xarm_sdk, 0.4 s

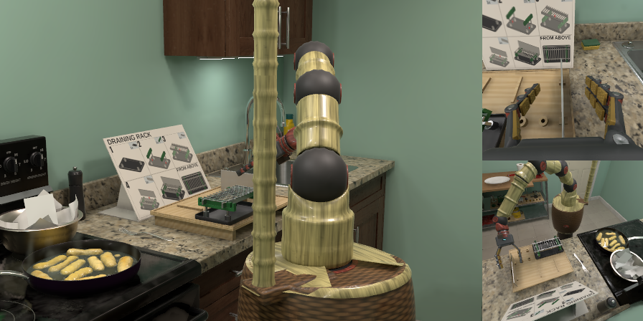R 802 -337 127, 76 33 -56, 41 -91 1, 100. Base. Camera -945 851 579, 82 -54 -20, -55 -83 0
arm.set_servo_cartesian([801.6, -337.1, 126.6, 178.8, -55.9, 25.2])
arm.set_gripper_position(645)
base.move(0.0, 0.0, 0.0)

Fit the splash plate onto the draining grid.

arm.set_servo_cartesian([808.6, -331.4, 100.3, 179.2, -55.8, 25.1])
arm.set_gripper_position(279)
base.move(0.0, 0.1, 0.0)
